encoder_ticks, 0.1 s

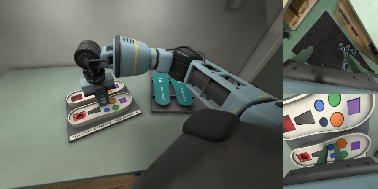R joints 111 32 -77 91 -96 99 73, 550 -164 48, -1 0 -100, -26 -96 0, 20. L joints 38 121 14 99 125 -106 15, 359 480 320, 0 0 -100, 0 -100 0, 110. Torso joints 376. Base. Head -41 44. Camera 187 -55 422, 54 -48 -69, -66 -75 0
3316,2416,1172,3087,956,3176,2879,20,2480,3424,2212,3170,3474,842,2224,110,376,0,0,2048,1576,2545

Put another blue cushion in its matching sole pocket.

3318,2416,1173,3088,957,3179,2880,15,2480,3424,2212,3170,3474,842,2224,110,376,0,0,2048,1577,2545
